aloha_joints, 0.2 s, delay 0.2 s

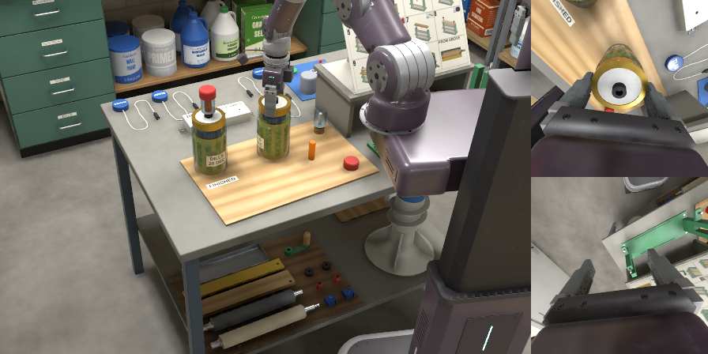R joints 17 19 9 112 0 40 -17, 401 -294 1143, 0 0 -100, 0 100 0, 94. L joints 20 58 16 75 0 31 -133, 498 351 936, 0 0 -100, 92 -38 0, 88. Torso joints 852. Base. Camera -970 608 1879, 77 -12 -63, -14 -99 2
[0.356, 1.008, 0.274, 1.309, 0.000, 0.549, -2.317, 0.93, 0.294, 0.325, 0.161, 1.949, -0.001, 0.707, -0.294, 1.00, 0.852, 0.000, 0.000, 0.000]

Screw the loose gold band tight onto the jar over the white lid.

[0.354, 1.030, 0.282, 1.299, -0.007, 0.530, -2.419, 0.76, 0.291, 0.327, 0.159, 1.946, -0.002, 0.711, -0.290, 1.00, 0.851, 0.000, 0.000, 0.000]
